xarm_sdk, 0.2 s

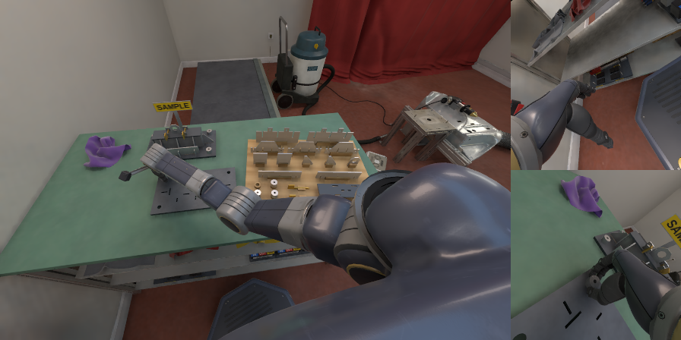R 663 90 887, 1 2 -100, 99 17 1, 17, tips 15 28 124, 24 61 126, 6 59 125, -10 43 56, -22 42 51. L 91 272 522, 0 0 -100, -100 0 0, 96, tips 15 12 123, 21 -106 124, 4 -106 125, -13 -107 122, -28 -104 102. Base. Head -28 52. Camera 98 -34 1505, 54 -29 -79, -47 -88 0
right.set_servo_cartesian([663.4, 90.4, 887.5, 179.2, -1.3, 99.6])
right.set_gripper_position(155)
right.move_thumb(15.2, 27.9, 124.4)
right.move_index(23.8, 61.3, 125.9)
right.move_middle(6.3, 59.4, 125.2)
right.move_ring(-9.8, 43.3, 55.8)
right.move_little(-22.1, 42.0, 51.0)
left.set_servo_cartesian([91.4, 271.6, 522.3, 180.0, -0.1, -90.0])
left.set_gripper_position(850)
left.move_thumb(15.0, 12.0, 123.1)
left.move_index(21.1, -105.7, 124.2)
left.move_middle(4.0, -106.2, 125.3)
left.move_ring(-12.5, -106.9, 121.5)
left.move_little(-28.2, -104.4, 102.2)
base.move(0.0, 0.0, 0.0)
head.move(-28.0, 52.4)

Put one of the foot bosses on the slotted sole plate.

right.set_servo_cartesian([663.0, 90.1, 885.5, 179.3, -1.2, 99.6])
right.set_gripper_position(188)
right.move_thumb(15.1, 25.5, 124.4)
right.move_index(23.9, 64.5, 125.9)
right.move_middle(7.2, 62.5, 125.2)
right.move_ring(-9.8, 43.5, 55.6)
right.move_little(-21.5, 41.4, 50.7)
left.set_servo_cartesian([91.6, 271.6, 522.3, 180.0, -0.1, -90.0])
base.move(-0.1, -0.2, 0.0)
head.move(-27.9, 52.4)
